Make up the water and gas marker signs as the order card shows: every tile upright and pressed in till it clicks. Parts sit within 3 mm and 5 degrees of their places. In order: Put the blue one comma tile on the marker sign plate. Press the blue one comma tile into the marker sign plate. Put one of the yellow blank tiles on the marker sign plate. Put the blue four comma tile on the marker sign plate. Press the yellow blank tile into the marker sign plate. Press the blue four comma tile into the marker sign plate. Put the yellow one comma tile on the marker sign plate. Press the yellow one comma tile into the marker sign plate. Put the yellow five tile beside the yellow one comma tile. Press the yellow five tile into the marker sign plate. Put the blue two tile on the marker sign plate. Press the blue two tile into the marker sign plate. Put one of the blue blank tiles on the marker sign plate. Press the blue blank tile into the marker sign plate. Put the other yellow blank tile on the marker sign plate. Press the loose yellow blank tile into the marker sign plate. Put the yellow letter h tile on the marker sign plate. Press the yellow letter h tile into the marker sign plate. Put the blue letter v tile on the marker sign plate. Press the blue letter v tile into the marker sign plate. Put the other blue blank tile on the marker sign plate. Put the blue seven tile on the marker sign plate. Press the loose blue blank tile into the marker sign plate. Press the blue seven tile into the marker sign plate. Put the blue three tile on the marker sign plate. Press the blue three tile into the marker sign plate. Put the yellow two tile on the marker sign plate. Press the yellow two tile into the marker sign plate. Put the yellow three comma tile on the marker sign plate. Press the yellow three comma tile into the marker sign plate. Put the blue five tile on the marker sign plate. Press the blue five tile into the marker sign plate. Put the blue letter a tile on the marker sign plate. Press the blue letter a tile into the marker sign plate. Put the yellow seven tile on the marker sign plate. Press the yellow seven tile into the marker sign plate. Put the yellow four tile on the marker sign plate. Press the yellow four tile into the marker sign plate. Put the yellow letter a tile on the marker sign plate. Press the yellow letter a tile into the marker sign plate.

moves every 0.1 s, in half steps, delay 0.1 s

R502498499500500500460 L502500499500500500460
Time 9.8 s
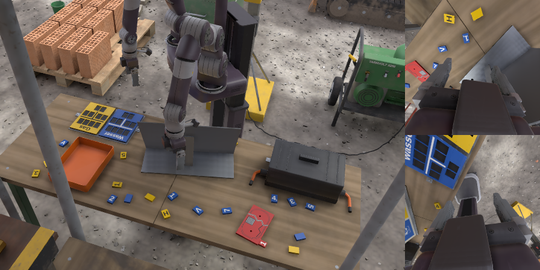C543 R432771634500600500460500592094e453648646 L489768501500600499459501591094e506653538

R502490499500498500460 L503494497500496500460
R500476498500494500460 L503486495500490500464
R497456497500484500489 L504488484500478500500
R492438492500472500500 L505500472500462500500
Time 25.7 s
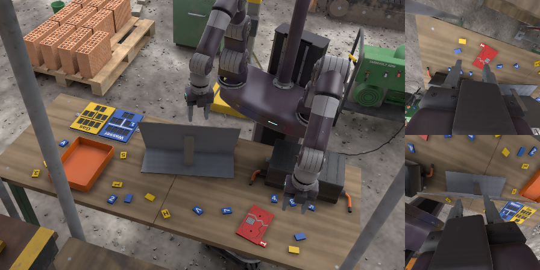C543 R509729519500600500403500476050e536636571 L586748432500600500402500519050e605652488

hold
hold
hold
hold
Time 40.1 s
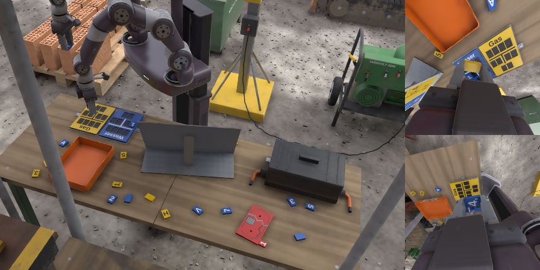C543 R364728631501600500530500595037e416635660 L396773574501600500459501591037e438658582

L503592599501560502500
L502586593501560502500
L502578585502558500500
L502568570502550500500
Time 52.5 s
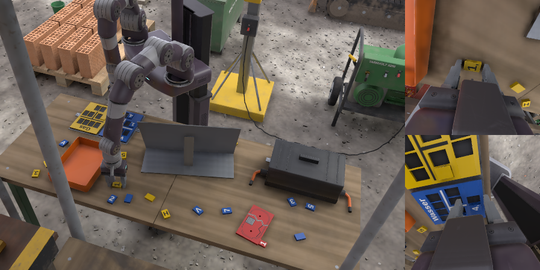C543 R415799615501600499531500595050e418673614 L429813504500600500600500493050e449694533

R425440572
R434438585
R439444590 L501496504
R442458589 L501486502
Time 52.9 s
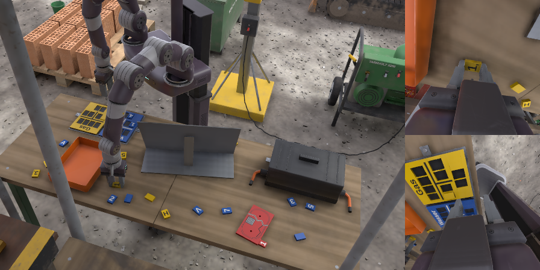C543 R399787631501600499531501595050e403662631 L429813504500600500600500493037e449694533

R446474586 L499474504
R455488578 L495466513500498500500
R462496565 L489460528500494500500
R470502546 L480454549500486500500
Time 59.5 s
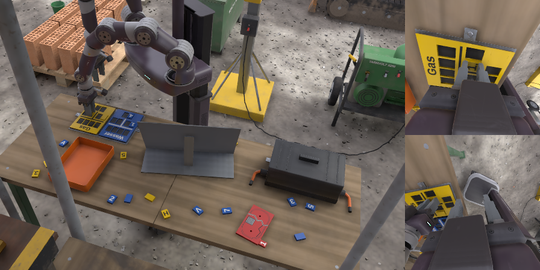C543 R387785654500600500531500595050e395659656 L381810612499600500530500595024e417693606

L503500497
L507486489
R503496497 L512472474500500500526
R511488490500498500500 L523462454
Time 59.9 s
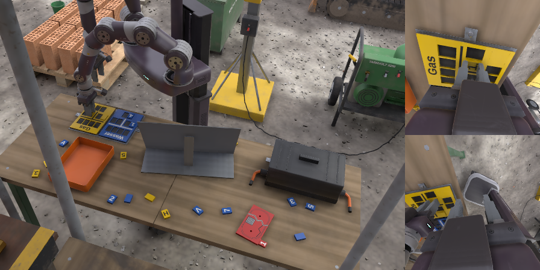C543 R386785654500600500531500595050e395659656 L381809612500600500530500595024e417692605

R515482479 L532462434500502500500
R520482458500496500500 L539466408500504500500
R528488437500494500500 L545468390
R535494416500490500500e521496429 L549470380500504500500e515476456
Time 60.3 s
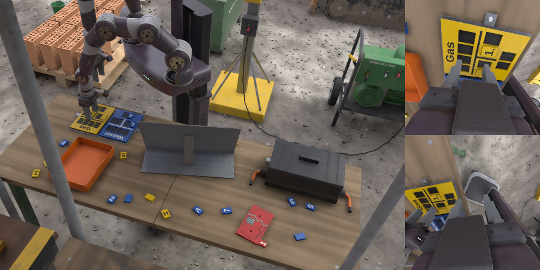C543 R388782649500600500530500595050e397656652 L386802598500600500532500595050e420683596

R542500401500488500500 L555472375
R550504388500488500500 L555474373500504500500
R552506379500488500500 L554476371
R553508375498486501500 L553476373498504500500
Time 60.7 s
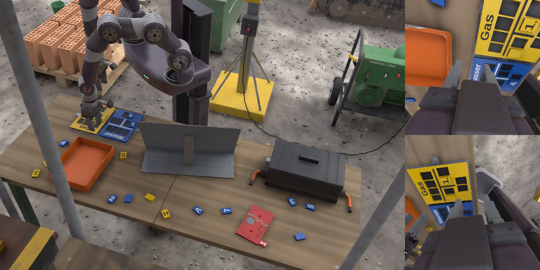C543 R395782629500600500522499597050e403656636 L396796572499600501534499594050e427676579

R555510375498486500500 L551480372498504500500
R557514376498488500500 L547488372498504500500
R554518377498488500500 L544498369498504500500
R554522379498486500500 L542508368
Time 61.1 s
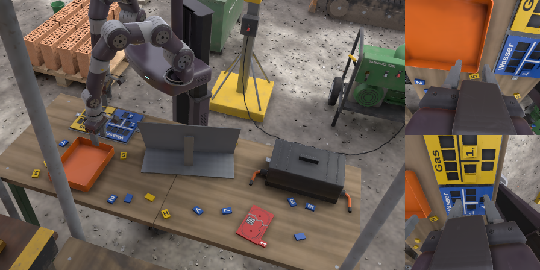C543 R406784602500600501513499599050e414661620 L406793545499600501537499593050e435673561

R554522379499486498500 L542514368498504500500
R554528379498488493500 L544518369
R551536383497488489500 L543522373498504500500
R546544394497486485500 L541526380496504499500
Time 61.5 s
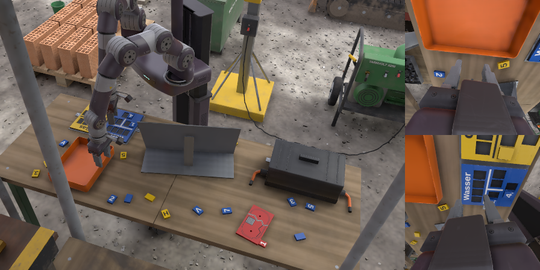C543 R416789576501600501504499600050e423671608 L415796517499600501539499592050e443680545

R541546407497486485500 L538526392496504499500
R533544424497490487500 L534526411
R527538441498492489500 L527524430498502500500
R518534459498492491500 L518522449
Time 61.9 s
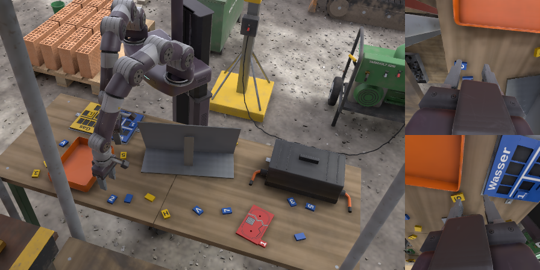C543 R425798555510599502495499600050e425687598 L423801494500600501541499591050e449691532

R510528476 L512520466
R503518488 L506514483
R500510498 L503506497498502500500
hold
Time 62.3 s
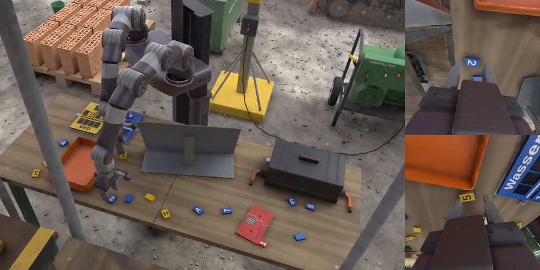C543 R427804549514599502491499600050e426697594 L426806486500600501542499591050e451699528

L500498502
L500498502
hold
hold
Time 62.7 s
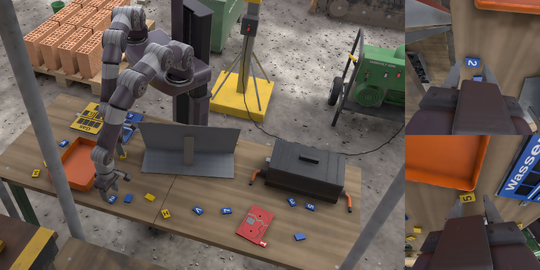C543 R427805549514599501491500600050e426697594 L426806486500600500543499590050e451699528

hold
hold
R499498506 L499496506
hold
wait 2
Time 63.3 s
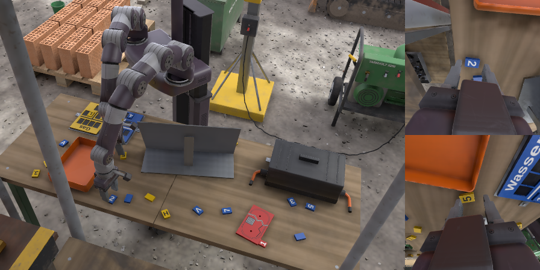C543 R427805549514599501491500600050e425697595 L426806486500600500543500590050e451699528

R503504497
R506510491
R507512489500502500500
R507510489
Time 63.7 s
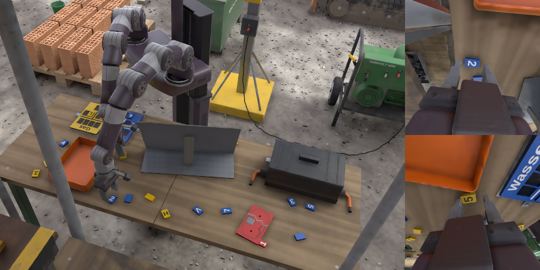C543 R428807547514599501491500600050e426699594 L426806486500600500543500590050e451699528

R504514493
R502520499
R502516500
R501508502
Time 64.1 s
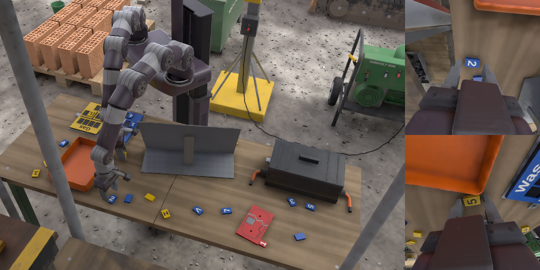C543 R428810546514599502492499600050e426704593 L426806486500600500543500590050e451699528

R500502502
R499500504498500500476
hold
hold
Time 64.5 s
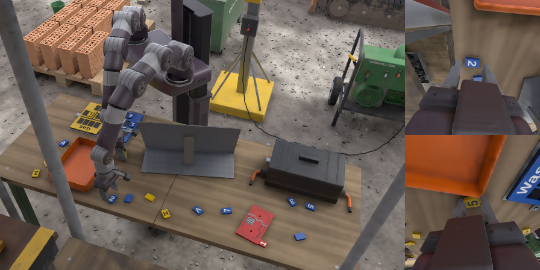C543 R428811546514599501492500600037e426705593 L426806486500600500543500590050e451699528

hold
R501496502
R501486502
R500474502
R495462505500502500500
R487454511
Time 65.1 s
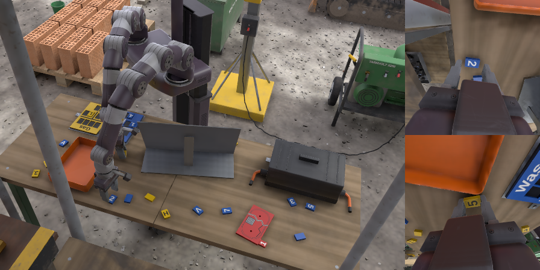C543 R428809546514599500492501600037e426702593 L426806486500600500543500590050e451699528

R472446522501504502500
R457442535501508506500
R436446552502512511500
R418456569503514515500
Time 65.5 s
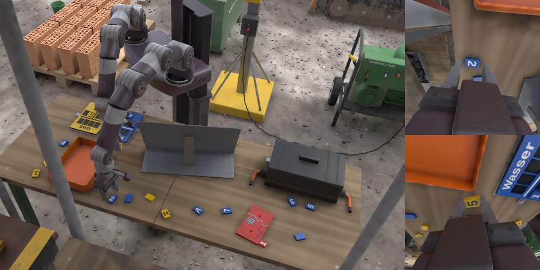C543 R423798549512599500496501600037e423691596 L426806486500600501543499590050e451699528

R409470579502516517500
R408484585501516515500
R410500585502516511500
R411514588503516505500
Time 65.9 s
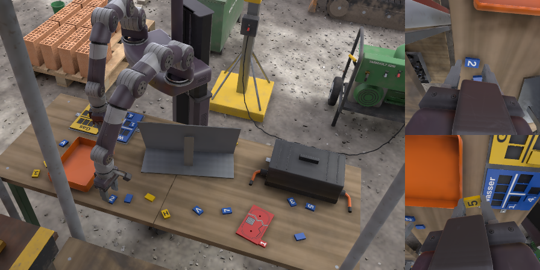C543 R405792565502600499507501600037e415678604 L426806486500600501543499590050e451699528

R411522588501516502500
R411528588502516500500
R419528581500516502500
R426526575500516502500
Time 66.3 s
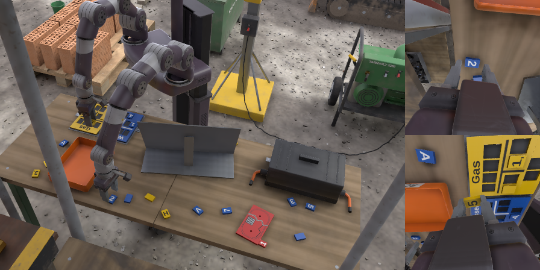C543 R387796583501600500518500598037e402677611 L426806486500600500543500590050e451699528

R439524564501514502500
R450522552502512500500
R464522537500508500500
R475520525500506502500
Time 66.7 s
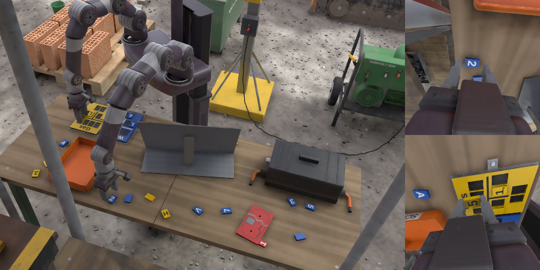C543 R374801596501600500528500596037e391681617 L426806486500600500543500590050e451699528

R488514514
R496508507
R499504504500500500500
hold
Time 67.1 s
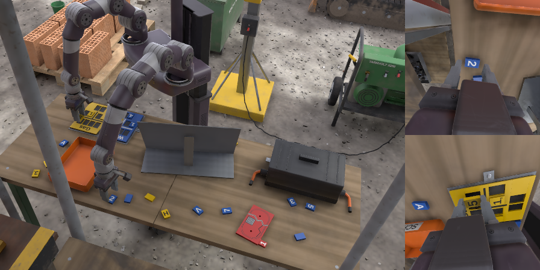C543 R370805599500600500531500595037e388683618 L426806486500600500543500590050e451699528

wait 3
R501498502
hold
hold
R501502504
R503508505
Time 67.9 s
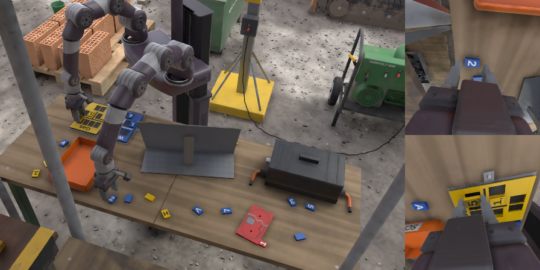C543 R370805599500600500531500595037e388684618 L426806486500600500543500590050e451699528

R501512504
R501514504
R501514504
R501512502500500500510
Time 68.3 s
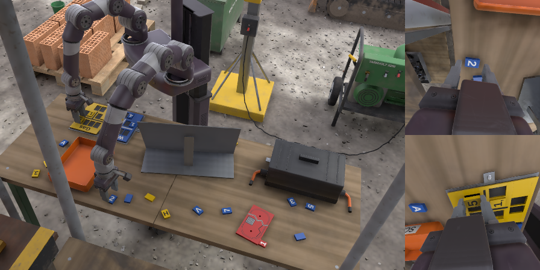C543 R370808600500600500531500595037e388686618 L426806486500600500543500590050e451699528

R500504502500500500508
hold
R500490502
R500482502
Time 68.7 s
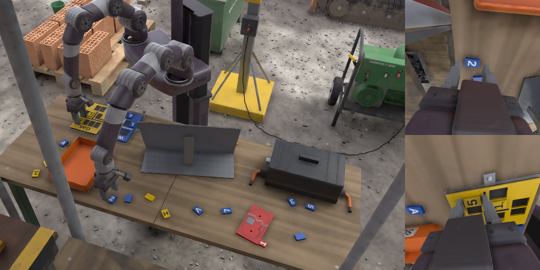C543 R370809600500600500531500595045e387687618 L426806486500600500543500590050e451699528

R500484502
R501494502
hold
R501500502500500500479
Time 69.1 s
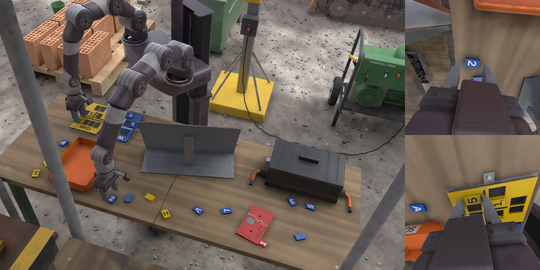C543 R370807600500600500531500595045e388685618 L426806486500600500543500590050e451699528

hold
hold
hold
R499500504
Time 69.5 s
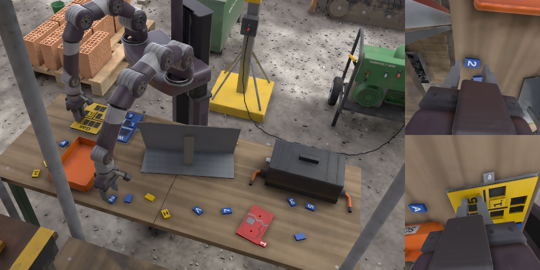C543 R370807600500600500531500595024e388685618 L426806486500600500543500590050e451699528

R500508502
R501516502
R501520502
R501522502
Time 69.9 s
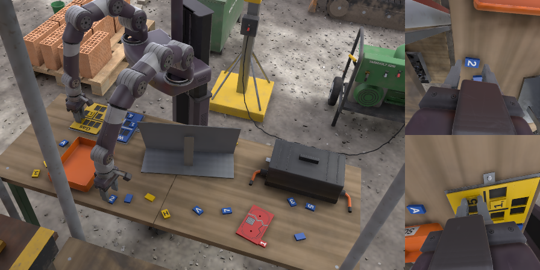C543 R370808600500600500531500595024e387686618 L426806486500600500543500590050e451699528

R501524504
L498500501
hold
hold
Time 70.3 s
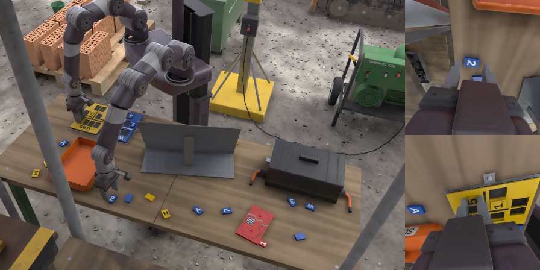C543 R370809600500600500531500595024e387687618 L426806486500600500543500590050e451700528

hold
R501510502 L502510500500496500500
R500498502 L504522499500494500500
R498480501 L504526499
R493462502500500500526 L504520499
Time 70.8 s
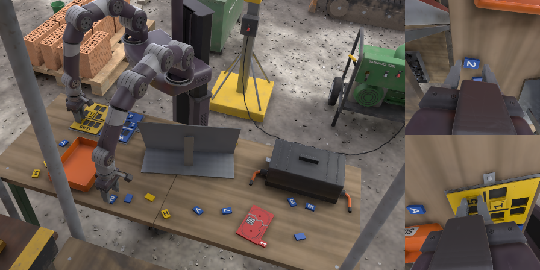C543 R370809600500600500531500595024e387687618 L426809486500600501541499591050e451702528

R484446506 L505514503498500501500
R468436507500502500500 L503506505
R447424508500504500500
R428418509500504500500 L498500501500500500476
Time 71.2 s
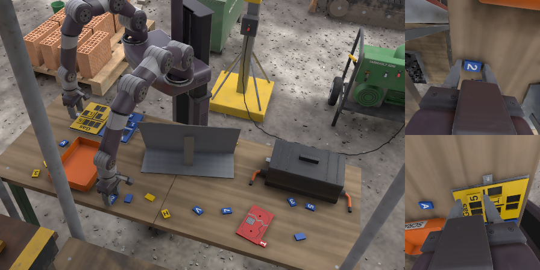C543 R366798600500600500531500595050e388679621 L427813486499600500540500592050e451704527

R420416509500504500500 L498498501
R417414511
R420418509502504500500
R425426511502504500500 L501496502
